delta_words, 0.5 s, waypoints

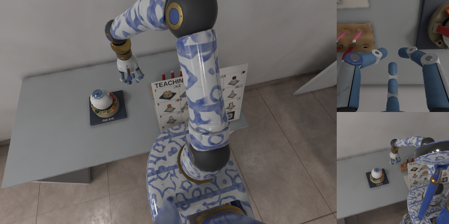R -169 600 469, 2 100 -1, -95 2 30, 24, tips 0 -20 146, 17 10 147, -18 10 146. Base. Head -15 64. Camera 761, 0 90 44, 100 0 0

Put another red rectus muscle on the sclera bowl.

R right 104 down 18 away 62 tipnear 2 cw 42 tipright 2 open 1t500500500i500500500m500500500 B500500500 E500500
